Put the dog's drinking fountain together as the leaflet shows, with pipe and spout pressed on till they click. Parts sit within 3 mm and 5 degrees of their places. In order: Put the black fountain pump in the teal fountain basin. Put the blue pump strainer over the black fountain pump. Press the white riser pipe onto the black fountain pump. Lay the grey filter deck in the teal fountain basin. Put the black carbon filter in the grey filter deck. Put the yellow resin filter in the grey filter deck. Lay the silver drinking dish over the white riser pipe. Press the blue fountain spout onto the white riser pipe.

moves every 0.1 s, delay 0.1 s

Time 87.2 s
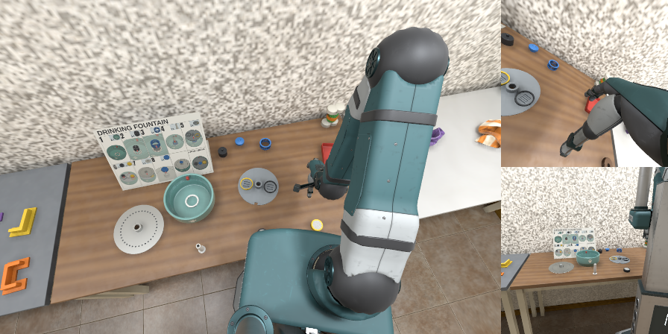C562 R556700345499600500514500599096t515488623i521606624m504606625e557559325

hold
B500500504
B500500514
B500500528
R499500500 B500500543
B500500555
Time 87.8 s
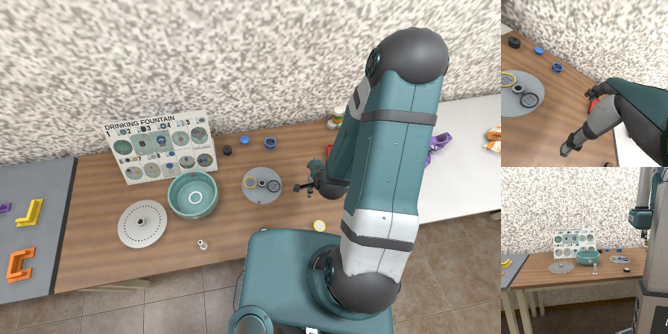C562 R556700345499600500514500599096t515488623i521606624m504606625e557559325

B500500565
B500500572
B500500577
R499500500 B500500579
B500500578
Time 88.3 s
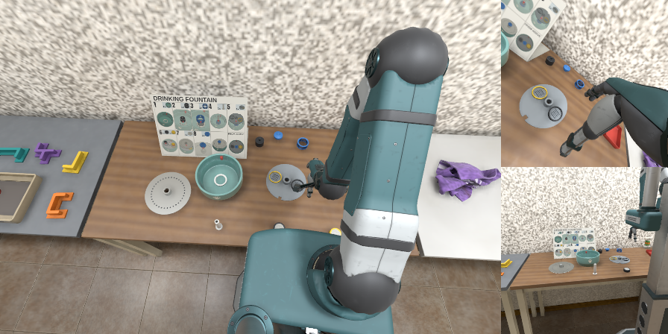C562 R556700345499600500514500599096t515488623i521606624m504606625e557559325

B500500574
B500500567
B500500558
B500500548
R501500500 B500500535
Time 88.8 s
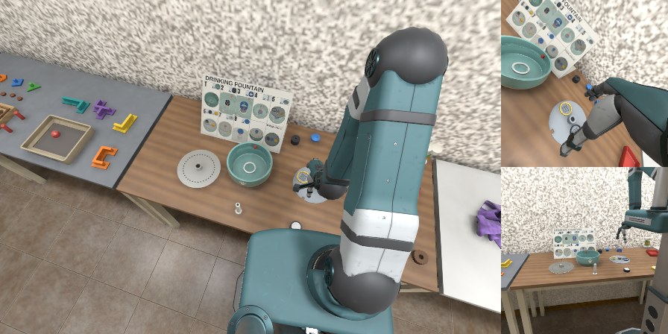C562 R556700345499600500514500599096t515488623i521606624m504606625e557559325

B500500521
B501500511
R501500500 B505500516
R500500500 B511500532
B517501549
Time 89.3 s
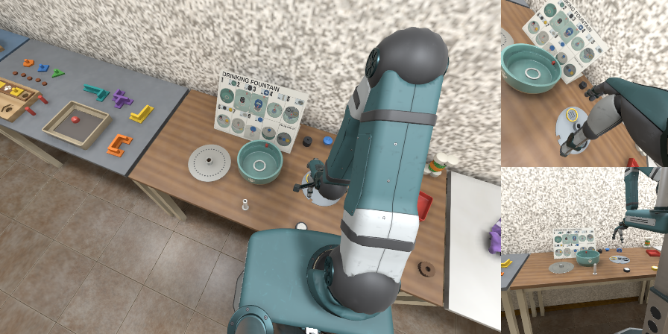C562 R556700345499600500514500599096t515488623i521606624m504606625e557559326

B518501555
B516501548
B511500531
hold
hold
